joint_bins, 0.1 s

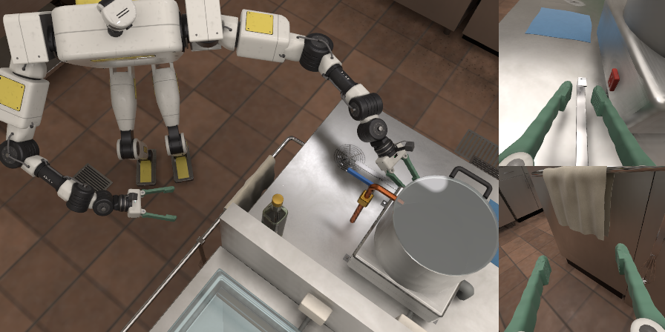R joints 79 23 -69 83 -35 15 -145, 552 93 714, 0 95 -31, 100 1 1, 105. L joints 95 77 -51 62 -33 -24 -87, 700 921 950, 67 54 -50, 63 -78 0, 32. Torso joints 295. Camera 1295 249 2390, -46 8 -88, 13 99 2

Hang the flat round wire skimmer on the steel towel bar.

128 128 128 128 128 128 128 217 132 121 128 115 130 132 121 66 128
